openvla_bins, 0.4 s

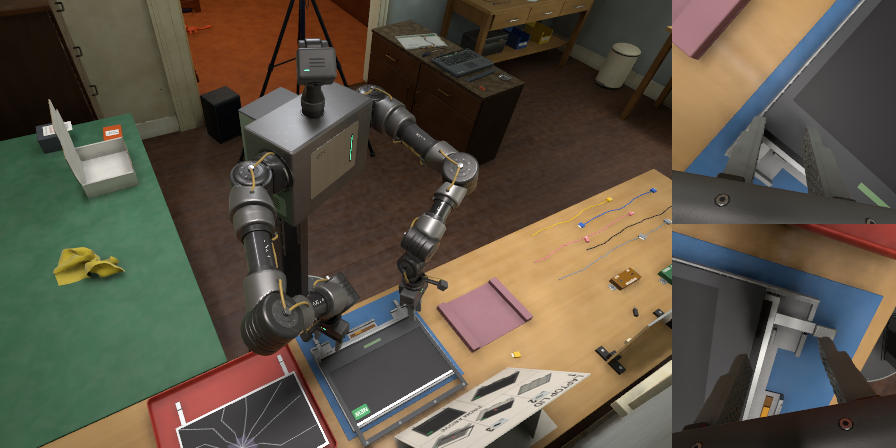R -24 348 1255, -3 70 72, -84 -40 35, 61. L 249 279 1330, 13 82 57, -52 54 -66, 34. Base. Camera 1210, 4 -68 -73

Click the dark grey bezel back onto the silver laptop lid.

146 135 125 127 153 154 143 150 150 106 103 179 139 66 128 128 128
